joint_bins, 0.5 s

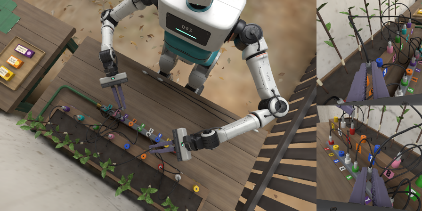R joints 24 47 -27 116 -117 46 -8, 549 -125 158, 63 64 -45, 72 -70 1, 11. L joints 75 50 -75 90 -77 32 -25, 651 120 223, 57 -69 -45, -78 -63 0, 11. Torso joints 334. Base. Camera 632 154 1040, -20 -13 -97, -50 86 -2

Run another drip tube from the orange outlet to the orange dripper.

134 86 103 81 105 104 110 1 102 90 141 72 149 121 74 1 128 128 128 128
